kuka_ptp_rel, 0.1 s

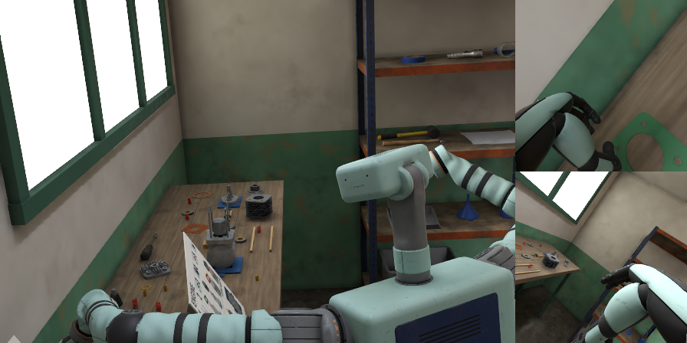R joints 61 85 -27 95 -141 64 -146, 627 -420 326, 52 7 -85, 83 -28 48, 81, tips 13 -10 103, 18 89 104, 3 90 105. L joints 70 78 -76 66 -135 68 -126, 583 583 52, 0 0 -100, -57 -82 0, 19, tips 13 -17 90, 14 -61 92, 5 -36 62. Torso joints 228. Base. Camera -756 657 886, 88 -39 -28, -42 -90 -7

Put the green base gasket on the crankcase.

R: PTP_REL {A1 -0.04, A2 0.05, A3 0.04, A4 0.06, A5 0.02, A6 0.00, A7 0.03}
L: PTP_REL {A1 -0.56, A2 -2.22, A3 0.04, A4 -3.03, A5 0.27, A6 -1.38, A7 -0.14}
L: GRIP(19.2)
